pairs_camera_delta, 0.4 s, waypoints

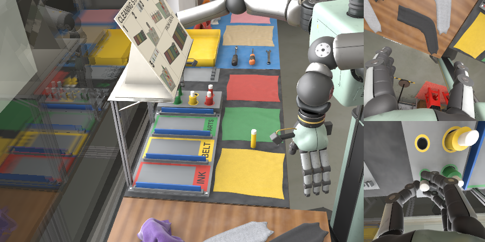R -14 -176 1973, 7 81 58, -16 58 -80, 15, tips 0 -17 145, 23 2 144, 0 16 146, -23 2 144. L 306 118 1042, 7 81 58, -17 -57 81, 126, tips 0 76 145, 23 -74 147, 0 -74 147, -23 -74 147. Base. Camera 1097, -7 -81 -58

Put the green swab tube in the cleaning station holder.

R: position x=+0 y=+8 z=+6 grip=-14 thumb thumb_x=+0 thumb_y=+7 thumb_z=-3 index index_x=+0 index_y=+1 index_z=+0 middle middle_x=+0 middle_y=-11 middle_z=-4 ring ring_x=+0 ring_y=+1 ring_z=+0 | L: position x=+0 y=+0 z=+0 rotation rx=+0.0 ry=+0.0 rz=+0.0 | base forward=+0 left=+0 turn_left=+0.0
